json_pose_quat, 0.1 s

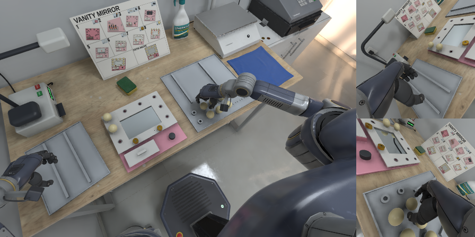R 437 -217 932, 0 -1 -100, 85 52 0, 31, tips 15 15 124, 15 78 126, 6 44 74, -10 40 66, -22 39 59. L 417 420 1043, 0 -1 -100, -94 34 0, 52, tips 15 -14 124, 20 -79 125, 4 -81 126, -13 -81 122, -28 -82 109. Base. Camera 153 118 1611, 37 -24 -90, -49 -87 3
{"right": {"position": [0.437, -0.217, 0.932], "rotation": [0.001, 0.488, 0.873, -0.003], "gripper": 0.031, "thumb": [0.015, 0.015, 0.124], "index": [0.015, 0.078, 0.126], "middle": [0.006, 0.044, 0.074], "ring": [-0.010, 0.040, 0.066], "little": [-0.022, 0.039, 0.059]}, "left": {"position": [0.417, 0.420, 1.043], "rotation": [0.001, 0.575, -0.818, 0.002], "gripper": 0.052, "thumb": [0.015, -0.014, 0.124], "index": [0.020, -0.079, 0.125], "middle": [0.004, -0.081, 0.126], "ring": [-0.013, -0.081, 0.122], "little": [-0.028, -0.082, 0.109]}, "base": [0.000, 0.000, 0.000]}

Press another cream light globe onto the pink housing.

{"right": {"position": [0.436, -0.216, 0.928], "rotation": [0.002, 0.488, 0.873, -0.002], "thumb": [0.015, 0.014, 0.124], "middle": [0.006, 0.044, 0.073], "ring": [-0.010, 0.041, 0.065], "little": [-0.021, 0.039, 0.059]}, "left": {"gripper": 0.051, "index": [0.021, -0.080, 0.125]}}
